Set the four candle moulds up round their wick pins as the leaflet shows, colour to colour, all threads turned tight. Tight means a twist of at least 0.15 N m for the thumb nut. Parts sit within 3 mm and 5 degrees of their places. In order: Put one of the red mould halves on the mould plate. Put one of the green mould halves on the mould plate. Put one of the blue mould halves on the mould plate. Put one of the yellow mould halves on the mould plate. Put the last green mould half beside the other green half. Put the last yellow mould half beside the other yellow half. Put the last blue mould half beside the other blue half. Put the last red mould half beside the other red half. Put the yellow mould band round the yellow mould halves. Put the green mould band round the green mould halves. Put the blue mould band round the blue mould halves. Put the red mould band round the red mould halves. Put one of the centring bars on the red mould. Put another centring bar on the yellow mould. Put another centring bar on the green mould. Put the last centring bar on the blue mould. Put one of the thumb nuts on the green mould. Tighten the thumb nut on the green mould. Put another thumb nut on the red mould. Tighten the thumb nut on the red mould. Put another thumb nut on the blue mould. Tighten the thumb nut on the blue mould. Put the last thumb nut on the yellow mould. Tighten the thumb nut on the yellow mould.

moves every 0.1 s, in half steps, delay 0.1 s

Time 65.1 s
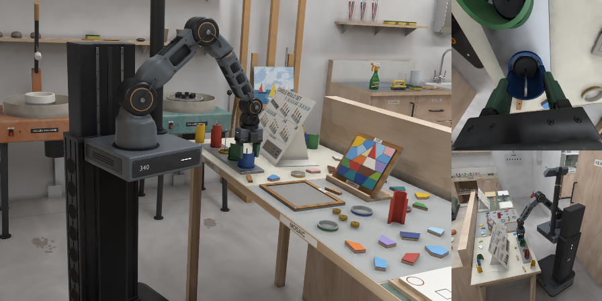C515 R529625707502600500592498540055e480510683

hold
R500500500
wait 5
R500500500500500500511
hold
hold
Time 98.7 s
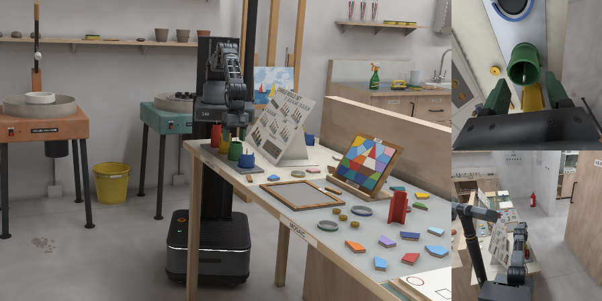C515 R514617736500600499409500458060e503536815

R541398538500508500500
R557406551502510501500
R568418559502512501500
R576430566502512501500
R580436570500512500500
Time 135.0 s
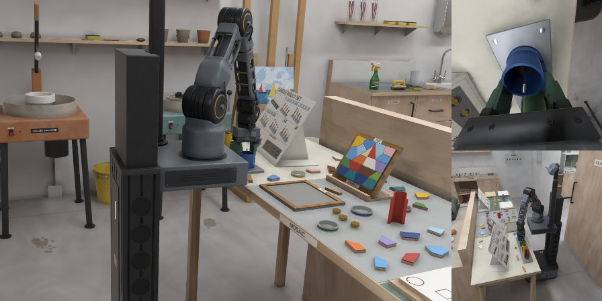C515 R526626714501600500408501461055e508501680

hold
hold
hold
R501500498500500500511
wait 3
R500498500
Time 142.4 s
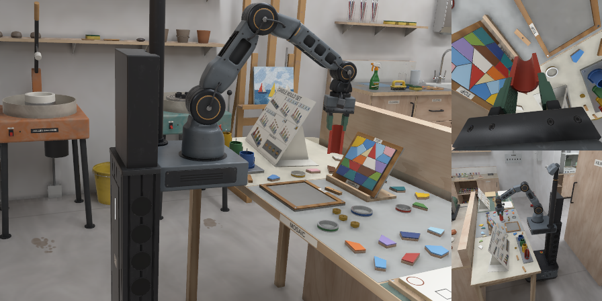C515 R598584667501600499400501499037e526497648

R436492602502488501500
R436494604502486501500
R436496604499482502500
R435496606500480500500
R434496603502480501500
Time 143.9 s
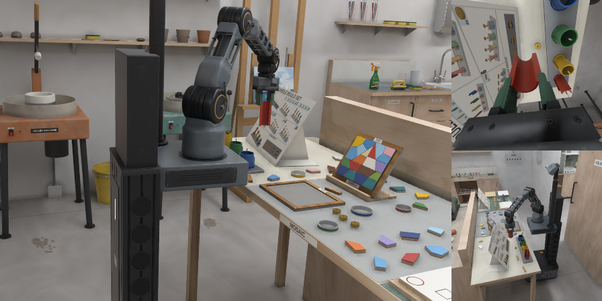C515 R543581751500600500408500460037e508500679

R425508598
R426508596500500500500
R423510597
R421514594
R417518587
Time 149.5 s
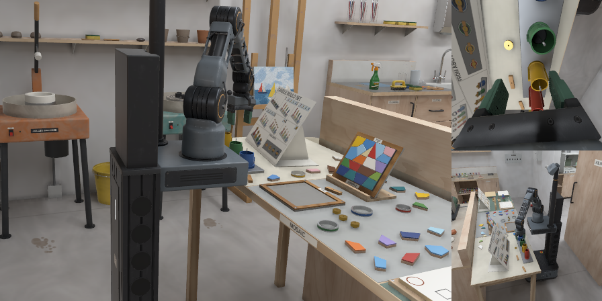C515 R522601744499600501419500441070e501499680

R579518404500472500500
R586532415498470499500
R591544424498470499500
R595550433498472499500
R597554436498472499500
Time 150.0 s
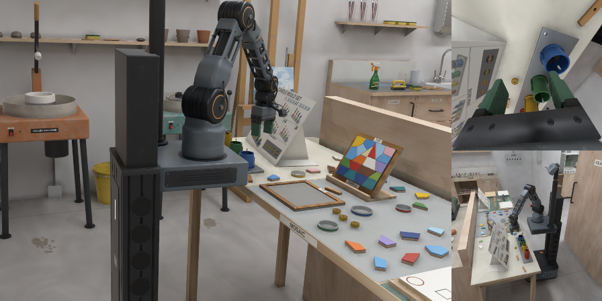C515 R542605720499600501436500423070e510496670

R596556440498474499500
R596558443500474500500
R589558448501478498500
R575556456499482497500
R553550469499488497500
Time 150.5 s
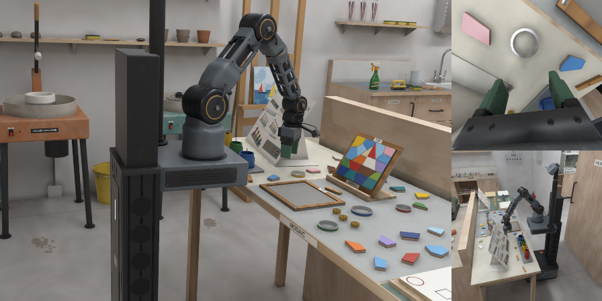C515 R568620703499600500458500409070e528506670

R529542484
R513526493500498500500
hold
R502500501
hold
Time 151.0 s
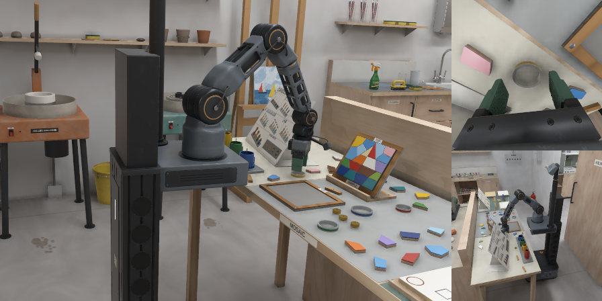C515 R578631697499600500464500407070e536512671

R500502500
R500514500
R499528497
R499532497
R501530498
R500518500
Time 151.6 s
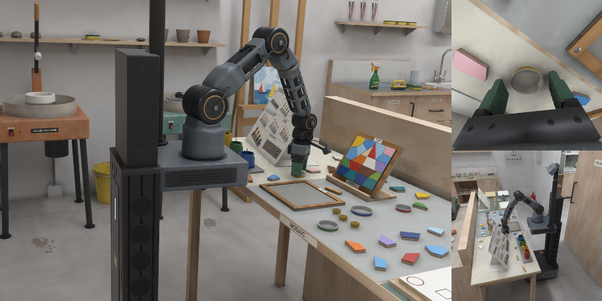C515 R578635697500600500464500407070e538515672

R500506500
hold
R498500499501500498472
R500500500
hold
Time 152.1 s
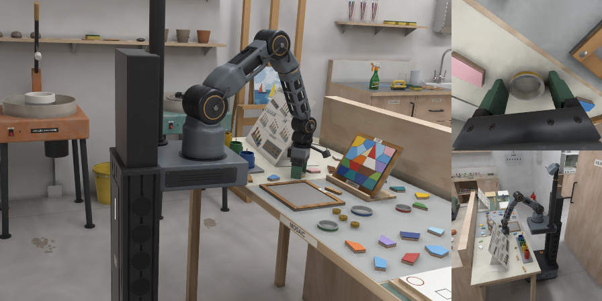C515 R578638697500600500464500407070e539517673

hold
hold
hold
hold
hold
R501480498
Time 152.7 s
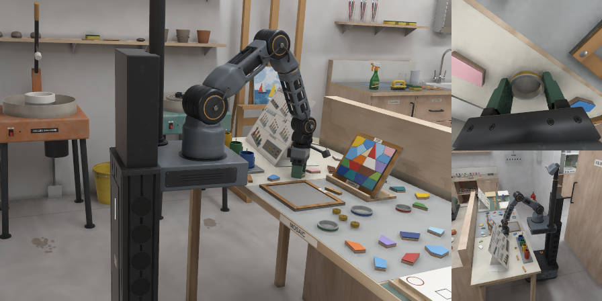C515 R578638697500600500464500407053e539517673

R500458500
R491434509499502502500
R475420521499504502500
R452420540500506500500
R429430557500508500500
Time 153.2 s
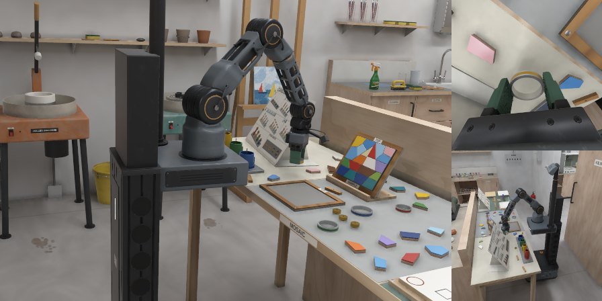C515 R575625699500600500463500407053e532508670

R417440567499508502500
R416450568499510502500
R414452572500510500500
R415454575500510500500
R415460575499510502500
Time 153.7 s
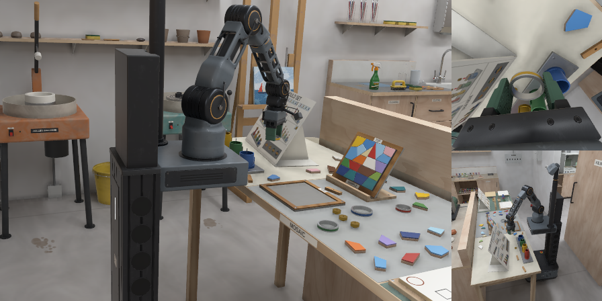C515 R551607719501600500454500411053e515499672

R413466578501510503500
R410476579502510501500
R408486580500510500500
R406498579500508500500
R407510577502508501500
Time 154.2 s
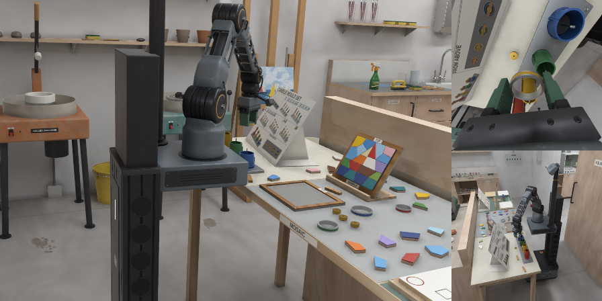C515 R526600740501600499446500416053e503498677

R417530567502508501500
R434546551502506501500
R461550531502504501500
R486544513
R499526502
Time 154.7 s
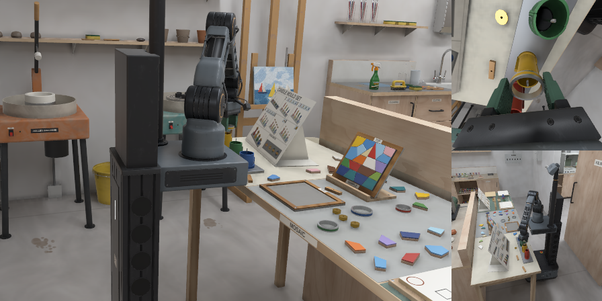C515 R509609754500600500442500419053e497505689

hold
R500502500
hold
hold
R497502501
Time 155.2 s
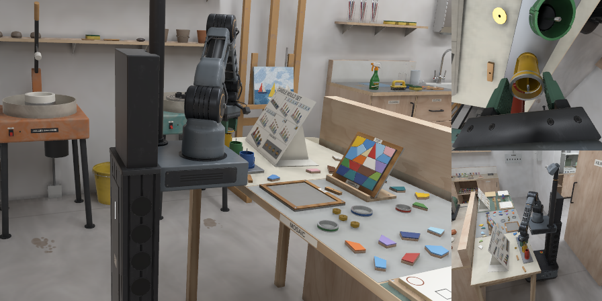C515 R509611754500600500442500419053e497507691

R495506502
R493508505
R494508503
R497508501
R500510500
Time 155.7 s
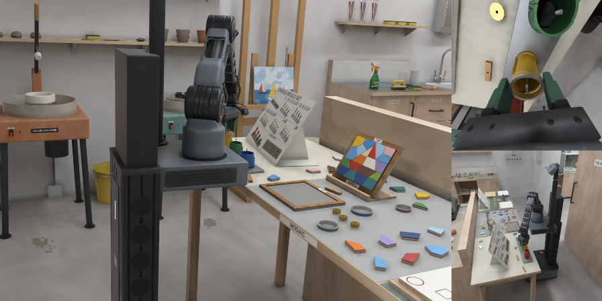C515 R508613755500600500442500419053e496508692

R502512501500502500500
R500510500
R500510500
R500512500
R500512500
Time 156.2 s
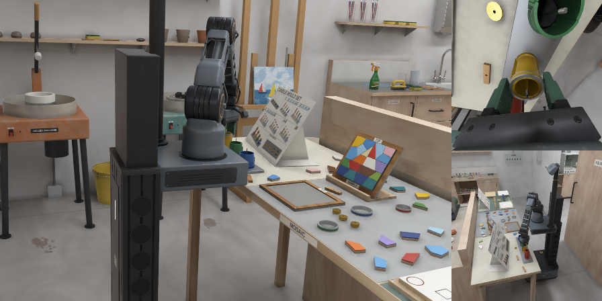C515 R508616755500600500441500419053e497509694

R500510500
R501508498
hold
hold
R500500500
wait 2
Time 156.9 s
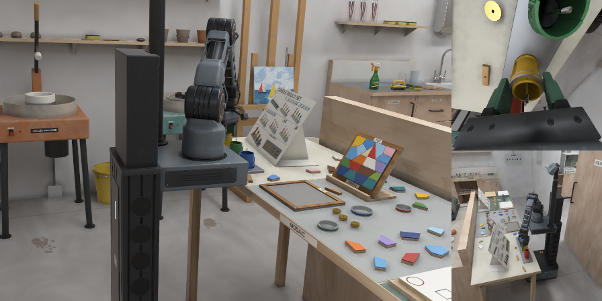C515 R508618755500600500441500419053e497510695

hold
R500500500500500500511
hold
hold
hold
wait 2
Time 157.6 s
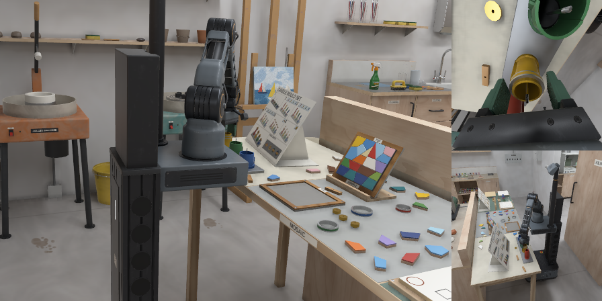C515 R508618755500600500441500419064e497510695

R500494500
R499480502
R500468500
R508470486
R521478466499500502512
R534482441
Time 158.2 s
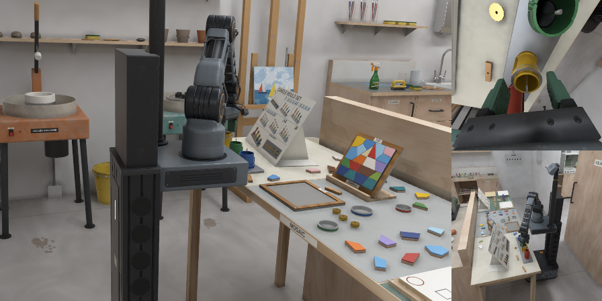C515 R508613755500600500441501419064e497507691

R545486420
R554488404
R560490396
R563492391
R561496390
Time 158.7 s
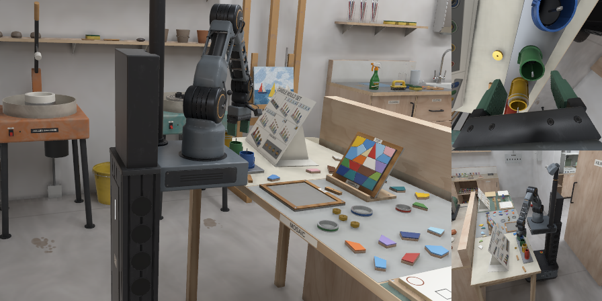C515 R519609735499600500441500419076e501498677

R560498392
R560500392
R558504391
R558508391
R558512391
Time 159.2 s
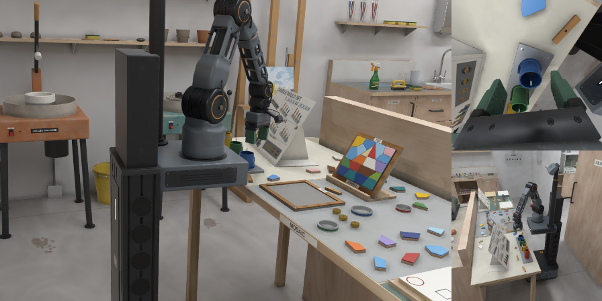C515 R536608705499600501441500419076e506492662

R558516391
R558518388
R553520388
R549522390
R549524388
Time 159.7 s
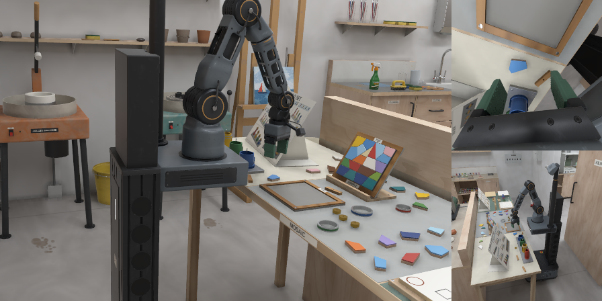C515 R553613671499600500441500419076e513491651

R547524387
R543524385500500500500
R542522382
R540520383
R537520384
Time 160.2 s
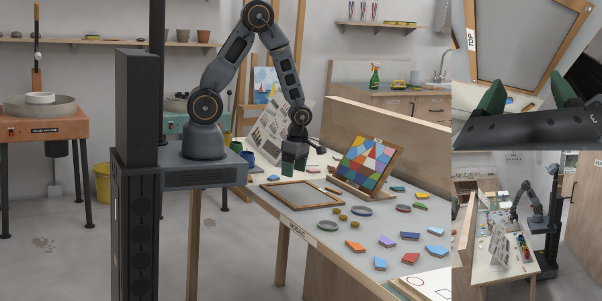C515 R565619640499600501441500419076e525495639

R538518382
R539518380
R537518379499500497500
R536518381
R535520383
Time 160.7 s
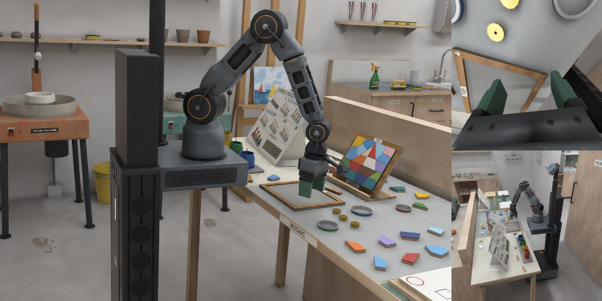C515 R574624607500600501441500419076e533503622

R530520393
R525518411
R519518435
R513518459
R506510480
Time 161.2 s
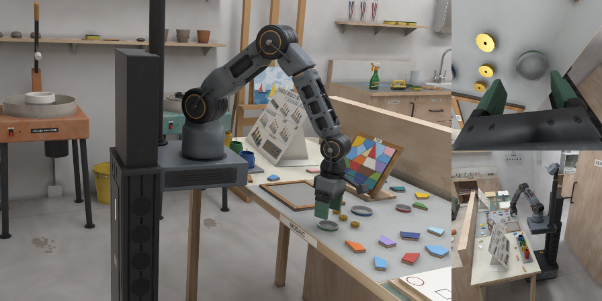C515 R581629581500600501441500419076e538513608

hold
hold
R498516499
R497530496
R497534496
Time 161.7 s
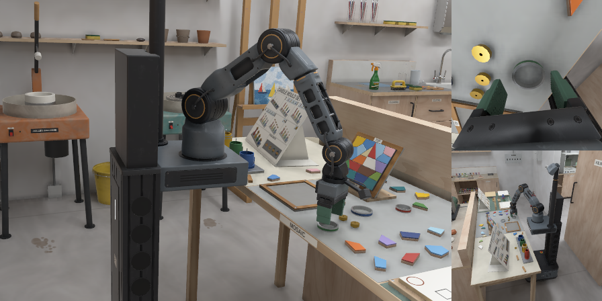C515 R582632579500600500441500419076e539515606

R498528499
R500518500
hold
hold
R499500502498498499472
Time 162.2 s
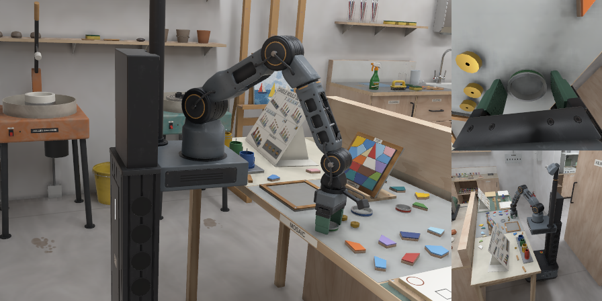C515 R582638578500600500441500419076e541519604

hold
R500500500500500500500
hold
hold
hold
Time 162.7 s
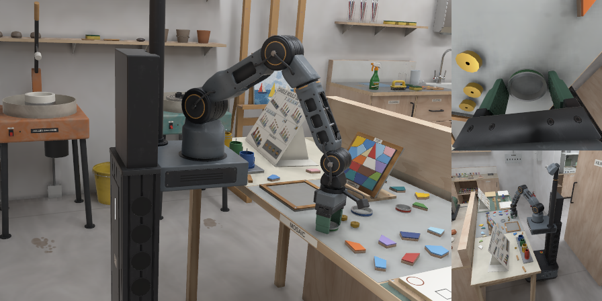C515 R582638578500600499442500419064e541519604

hold
hold
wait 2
R501480498
R501464498
R496462512
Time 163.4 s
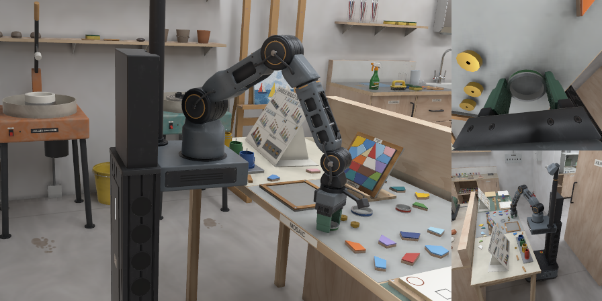C515 R582637578500600500442500419059e540518605

R490466531
R483464557
R476464578
R472462594
R470460604
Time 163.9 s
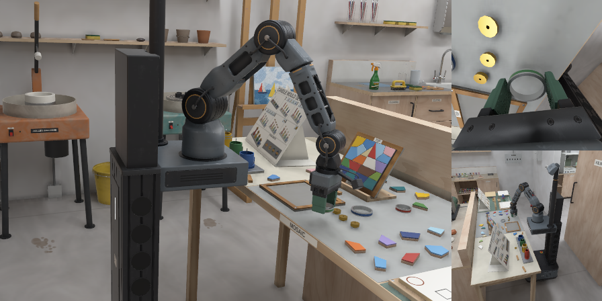C515 R579627587501600499442500419059e535508613

R467462609
R465464613
R467464614
R468466612
R467472614
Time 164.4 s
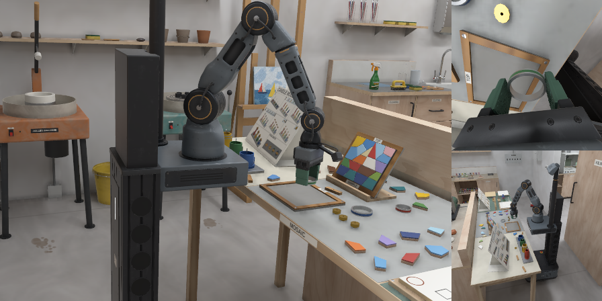C515 R569616619501600499441500419059e524496630

R467476614
R467480616
R467484616
R466488615
R462494614501500503500
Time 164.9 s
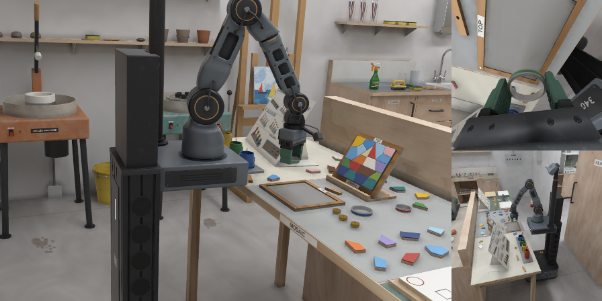C515 R560610651501600499442500419059e513490643

R459496614
R455496614
R451492610
R446490610
R444488609
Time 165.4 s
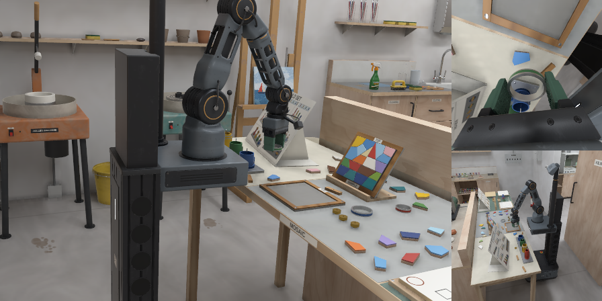C515 R548608682500600499441499419059e508490653

R442486605
R439486606
R436490607500500500500
R437496605
R436506602
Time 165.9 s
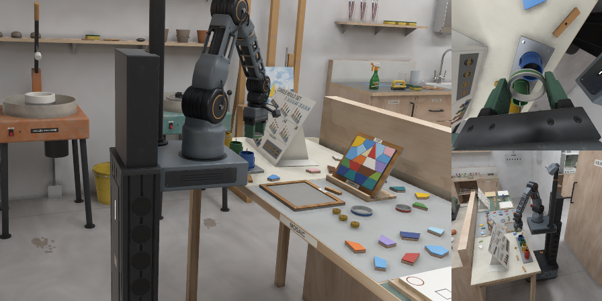C515 R534605708500600499441500419059e502492664

R445526586
R459544564
R478548538
R492544516
R498526504
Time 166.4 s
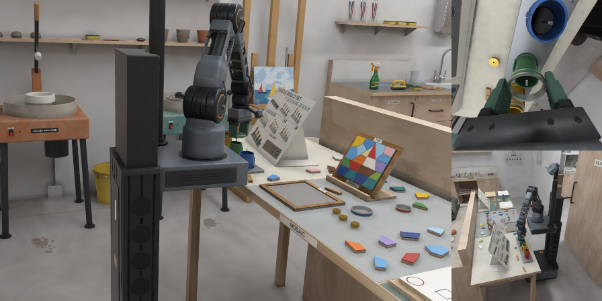C515 R519612731500600499442499419059e501499679

R500508500
hold
hold
hold
R498502504
R495506504
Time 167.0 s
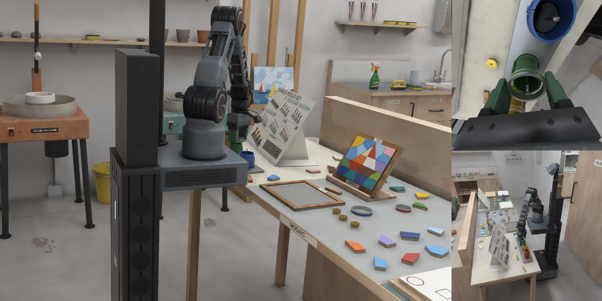C515 R519615731500600500442500419059e502500681

R493508505
R494506503
R496508503
R499510502
R500512500
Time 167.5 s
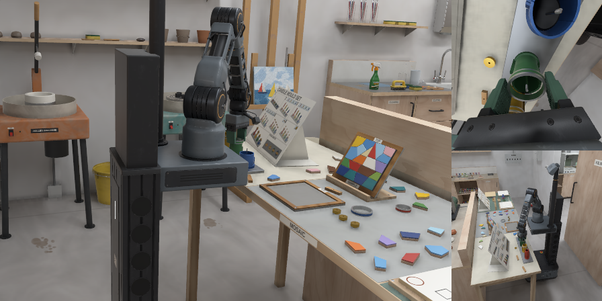C515 R518617732500600500441500419059e501501683

R501512498
R501510498
R500510500
R500510500
R500512500
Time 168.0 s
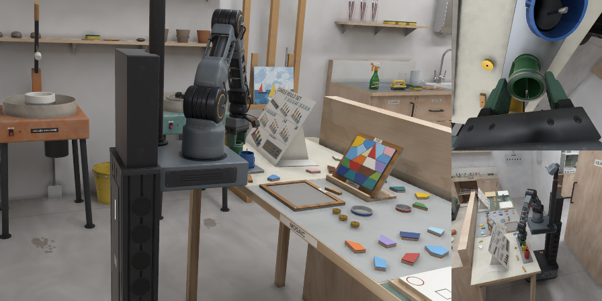C515 R518620732500600500442500419059e502503685

R500510500
hold
R500500500
hold
hold
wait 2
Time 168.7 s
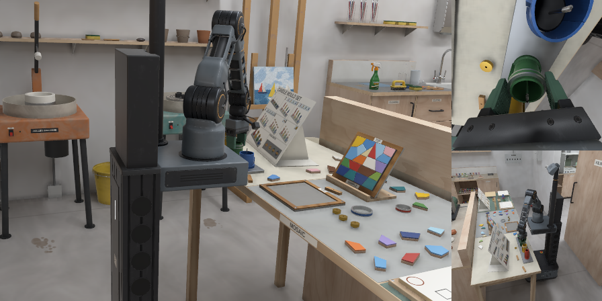C515 R518622732500600500441500419059e502504686

hold
R500500500500500500511
hold
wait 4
R500492500
R498474504
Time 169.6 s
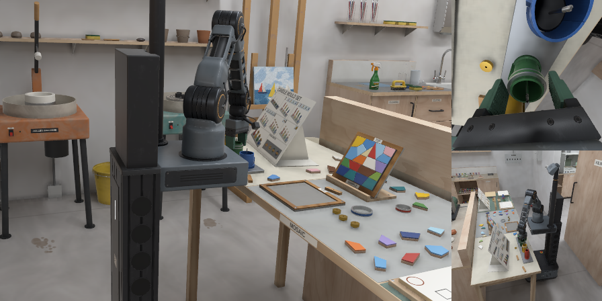C515 R518622732500600500442500419070e502504686

R501466498
R509470487
R523476469500500500512
R541484449
R555488432
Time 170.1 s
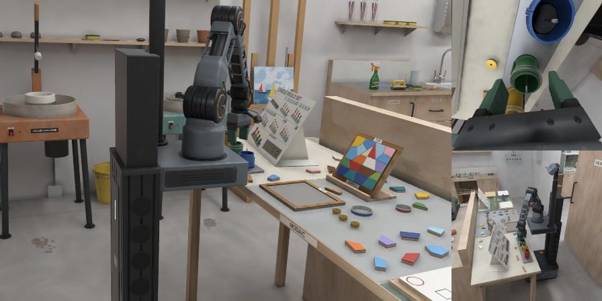C515 R519615731500600500442500419070e502499680

R565488417
R570490411500500500500
R573492405
R573496405
R572498407
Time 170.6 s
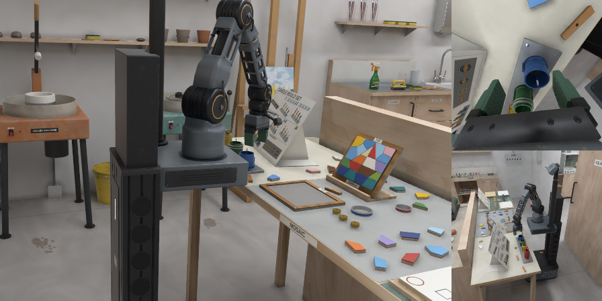C515 R538612707500600500442500419082e508494667

R575500406
R574502408
R577506407500500500500
R578510410
R578514408
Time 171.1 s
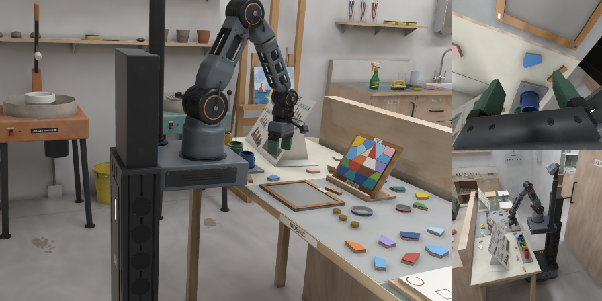C515 R556612684500600500442500419082e516494656

R576518409
R576520409
R578522410
R578524408
R576524409
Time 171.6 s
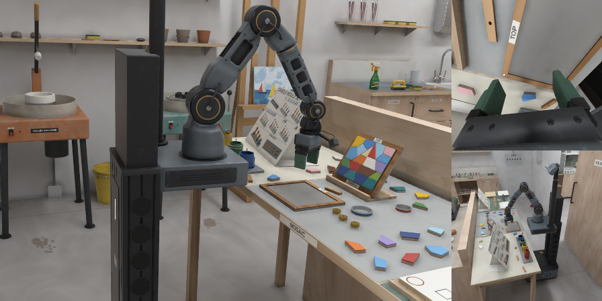C515 R579617656499600501441500419082e530499647

R576524409
R575524411
R576524409
R577524407
R571524413
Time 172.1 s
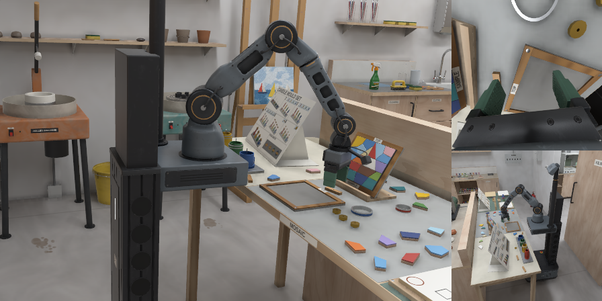C515 R599623631499600500441500419082e544510635

R565524421
R552524437
R536524458
R520520479501500498500
R508510493
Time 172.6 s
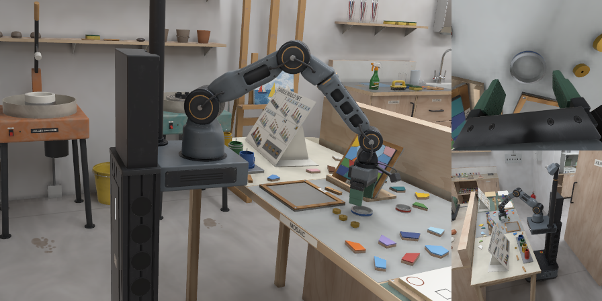C515 R614629612499600500442499419082e553524625

hold
R500500500
hold
R498506499
R498520499498500499500
R497530496
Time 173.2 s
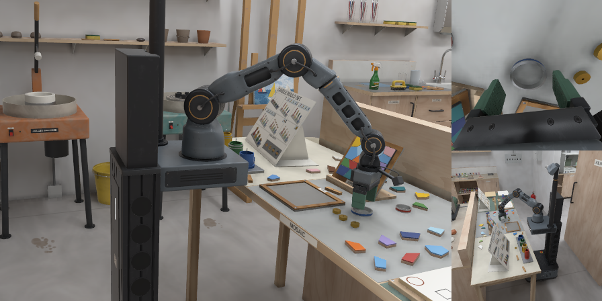C515 R615631611500600500441500419082e554525624

R499532497
R500524500
R500512500
hold
R500500500
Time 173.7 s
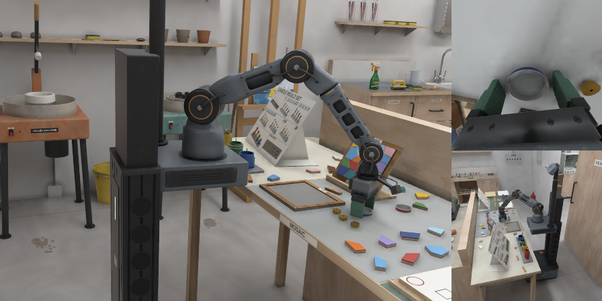C515 R615637610500600500441500419082e556529624

R500500500500500500472
hold
hold
hold
hold
hold
